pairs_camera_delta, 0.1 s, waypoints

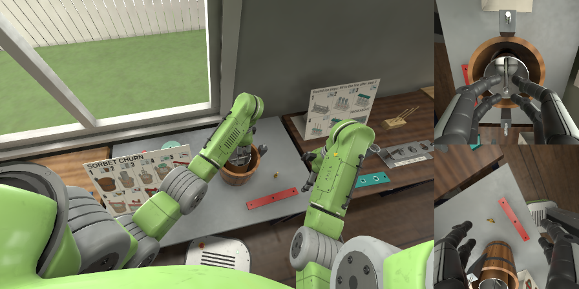R 354 115 673, 0 54 84, -24 82 -52, 118, tips 18 -67 147, 18 67 147, -18 67 147, -18 -66 147. L 97 20 753, 0 53 85, -22 -82 52, 16, tips 19 16 147, 18 -17 147, -18 -16 146, -18 15 146. Base. Head 9 57. Camera 881, 0 -54 -84

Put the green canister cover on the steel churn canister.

R: position x=-1 y=-1 z=+0 rotation rx=-0.1 ry=+0.1 rz=+0.4 grip=+1 thumb thumb_x=+1 thumb_y=-1 thumb_z=+0 index index_x=+0 index_y=+0 index_z=+0 middle middle_x=+0 middle_y=+0 middle_z=+0 ring ring_x=+0 ring_y=+0 ring_z=+0 | L: position x=+0 y=-8 z=-12 rotation rx=+0.2 ry=-0.5 rz=-0.3 grip=+2 thumb thumb_x=+0 thumb_y=+1 thumb_z=+0 index index_x=+0 index_y=-1 index_z=+0 middle middle_x=+0 middle_y=-1 middle_z=+0 ring ring_x=+0 ring_y=+1 ring_z=+0 | base forward=+0 left=+0 turn_left=+0.0 | head pan=-0.5 tilt=-0.1
